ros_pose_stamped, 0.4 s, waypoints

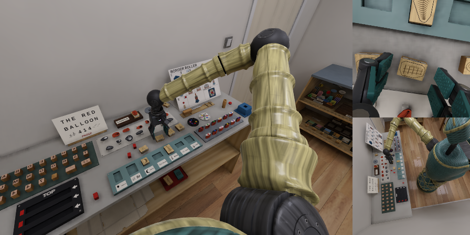R 645 -372 53, 0 0 -100, 25 97 0, 68. Base. Head -40 40. Camera 115 -56 681, 59 -49 -65, -64 -77 0
pose: {position: {x: 0.6449, y: -0.3716, z: 0.0530}, orientation: {x: -0.124, y: -0.992, z: -0.001, w: 0.000}}
gripper: {position: 0.0679}
base: {forward: 0.0000, left: 0.0000, turn_left: 0.000}
head: {pan: -0.696, tilt: 0.701}

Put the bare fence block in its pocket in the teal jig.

pose: {position: {x: 0.6462, y: -0.3702, z: 0.0434}, orientation: {x: -0.116, y: -0.993, z: -0.001, w: 0.001}}
gripper: {position: 0.0588}
base: {forward: 0.0001, left: 0.0000, turn_left: 0.000}
